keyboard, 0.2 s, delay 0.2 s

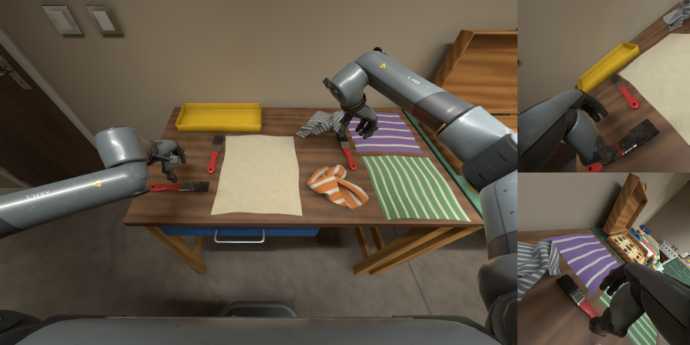R 321 454 533, 0 100 0, 96 0 27, 52, tips 17 13 124, 27 81 125, 6 81 125, -16 81 121. L -250 468 380, 1 100 0, 1 0 -100, 57, tips 17 -10 124, 27 -84 125, 6 -84 125, -16 -84 121. Base. Head 0 52. Camera 1416, 0 79 62, 100 0 0

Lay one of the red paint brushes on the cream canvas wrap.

R> d6 f21 w15 e6 L> a1 f14 s1
